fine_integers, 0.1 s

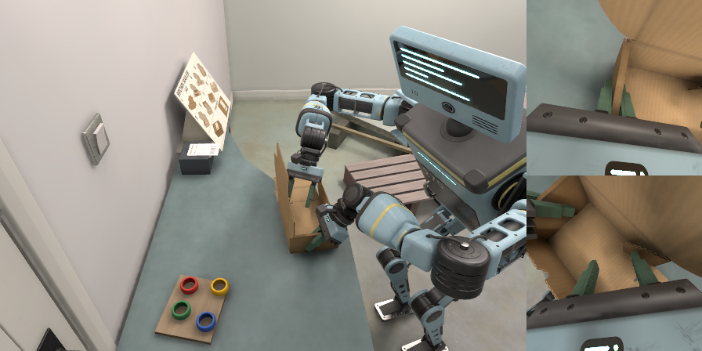R 542 -149 50, 41 46 -79, 76 -66 1, 56. L 573 12 28, 62 -11 -78, -18 -98 0, 9. Base. Camera 906 652 864, -23 -74 -63, -95 31 -2
54204,-14934,5038,-24932,-11429,-8695,5586,57268,1184,2764,28949,-2643,10257,892,0,0,0

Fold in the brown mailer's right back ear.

55668,-14769,4939,-25221,-10891,-8715,5595,57451,1218,2059,28893,-2635,10379,727,-8,6,-2
